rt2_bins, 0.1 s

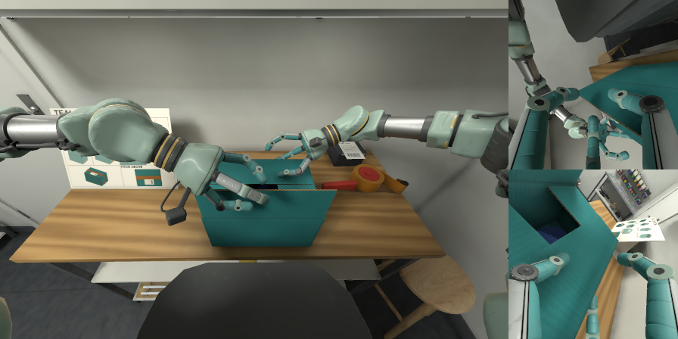R 522 -69 993, -10 88 -47, 94 24 25, 84, tips 0 -48 147, 42 24 146, -47 25 147. L 321 -3 1088, -10 -84 -53, -21 54 -81, 50, tips 0 33 147, 28 -16 147, -28 -16 146. Base. Head 0 45. Camera 107 0 1367, 71 0 -71, 0 -100 0

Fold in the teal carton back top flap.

0 128 128 128 128 128 128 132 128 128 128 128 128 128 129 128 128 136 128 127 128 127 129 165 128 128 128 128 128 128 128 128 128 128 128 128 128 128
